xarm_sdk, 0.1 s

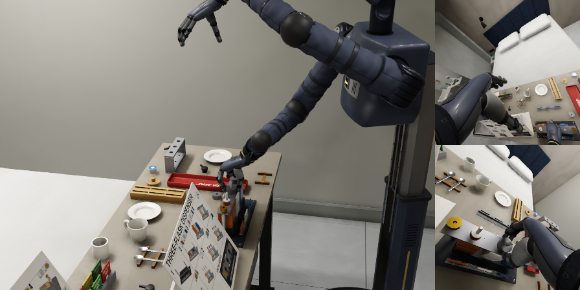R 504 -82 141, 0 0 -100, 88 -47 0, 27, tips 8 26 124, 24 67 125, 7 69 124, -10 41 57, -22 41 52. L 591 -109 676, 0 0 -100, -100 0 0, 96, tips 15 12 123, 21 -106 124, 4 -106 125, -13 -107 122, -28 -104 102. Base. Camera 755 1642 1183, -11 -89 -45, -99 13 -2
right.set_servo_cartesian([504.0, -81.9, 140.6, 179.9, -0.2, 62.0])
right.set_gripper_position(240)
right.move_thumb(8.4, 25.9, 123.6)
right.move_index(24.3, 67.4, 125.0)
right.move_middle(6.6, 68.6, 124.2)
right.move_ring(-9.9, 41.2, 56.8)
right.move_little(-21.6, 40.7, 51.6)
left.set_servo_cartesian([590.9, -108.8, 675.9, 180.0, 0.0, -90.0])
left.set_gripper_position(850)
left.move_thumb(15.0, 12.0, 123.1)
left.move_index(21.1, -105.7, 124.2)
left.move_middle(4.0, -106.2, 125.3)
left.move_ring(-12.6, -106.9, 121.5)
left.move_little(-28.2, -104.4, 102.2)
base.move(0.0, 0.0, 0.0)

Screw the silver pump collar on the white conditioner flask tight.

right.set_servo_cartesian([504.1, -82.0, 141.4, 179.9, -0.2, 51.0])
right.set_gripper_position(99)
right.move_thumb(19.8, 45.7, 118.7)
right.move_index(22.3, 58.5, 122.7)
right.move_middle(6.2, 61.4, 121.8)
right.move_ring(-10.0, 41.3, 56.4)
right.move_little(-21.2, 40.8, 51.6)
left.set_servo_cartesian([590.9, -109.2, 675.8, 180.1, 0.0, -90.0])
base.move(-0.1, 0.0, 0.0)
